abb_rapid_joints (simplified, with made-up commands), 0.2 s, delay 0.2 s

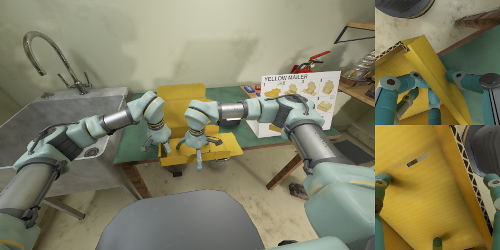R joints 84 29 -94 112 -132 104 108, 448 -98 12, 5 0 -100, -54 84 -3, 142, tips 0 -83 147, 71 41 146, -73 42 146. L joints 75 20 -75 101 -146 124 124, 472 41 35, 2 -4 -100, 2 100 -4, 16, tips 0 21 142, 10 -11 138, -7 -10 137. Torso joints 280. Base. Head -9 43. Camera 104 -12 520, 72 -11 -69, -15 -99 0
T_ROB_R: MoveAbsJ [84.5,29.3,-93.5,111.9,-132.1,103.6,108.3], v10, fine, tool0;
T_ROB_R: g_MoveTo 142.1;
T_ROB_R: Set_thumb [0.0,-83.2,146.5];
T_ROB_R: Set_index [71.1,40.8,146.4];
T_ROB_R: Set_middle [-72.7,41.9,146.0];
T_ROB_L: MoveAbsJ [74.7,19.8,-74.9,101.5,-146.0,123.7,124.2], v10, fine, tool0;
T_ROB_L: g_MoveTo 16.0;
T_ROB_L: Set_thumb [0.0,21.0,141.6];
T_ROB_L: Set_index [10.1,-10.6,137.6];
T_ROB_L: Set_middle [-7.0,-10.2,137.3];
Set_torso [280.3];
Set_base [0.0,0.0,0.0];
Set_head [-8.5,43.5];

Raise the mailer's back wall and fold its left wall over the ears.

T_ROB_R: MoveAbsJ [83.0,29.2,-93.8,109.4,-130.5,102.9,106.6], v50, fine, tool0;
T_ROB_R: g_MoveTo 135.0;
T_ROB_R: Set_thumb [0.0,-68.5,151.3];
T_ROB_R: Set_index [71.0,40.6,146.5];
T_ROB_R: Set_middle [-62.2,28.3,151.0];
T_ROB_L: MoveAbsJ [75.8,19.2,-77.1,100.7,-145.5,124.7,125.4], v50, fine, tool0;
T_ROB_L: g_MoveTo 2.2;
T_ROB_L: Set_thumb [0.0,-6.0,130.3];
T_ROB_L: Set_index [-7.8,4.1,127.1];
T_ROB_L: Set_middle [13.3,7.3,124.2];
Set_base [-0.1,-0.1,0.0];
